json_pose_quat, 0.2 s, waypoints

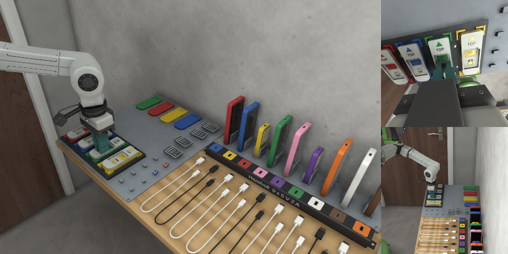R 657 187 28, 0 0 -100, 1 -100 0, 10. Base. Camera 364 -412 544, 61 54 -58, 67 -74 2
{"arm": {"position": [0.657, 0.187, 0.028], "rotation": [0.000, 1.000, 0.003, 0.001], "gripper": 0.010}, "base": [0.000, 0.000, 0.000]}

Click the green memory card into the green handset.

{"arm": {"position": [0.657, 0.188, 0.031], "gripper": 0.025}}
